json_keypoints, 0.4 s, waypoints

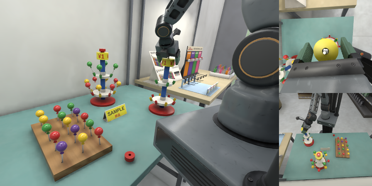R 515 -114 286, 33 -55 -76, -86 -51 0, 82. Base. Camera -72 400 365, 81 -49 -34, -49 -87 7
{"arm": {"points": [475.1, -47.1, 377.8, 558.7, -87.7, 286.5, 471.3, -139.6, 286.0]}, "base": [0.0, 0.0, 0.000]}

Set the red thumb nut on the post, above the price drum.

{"arm": {"points": [457.5, -20.2, 421.2, 541.2, -59.6, 328.8, 451.5, -111.6, 327.9]}, "base": [0.2, 0.0, 0.000]}
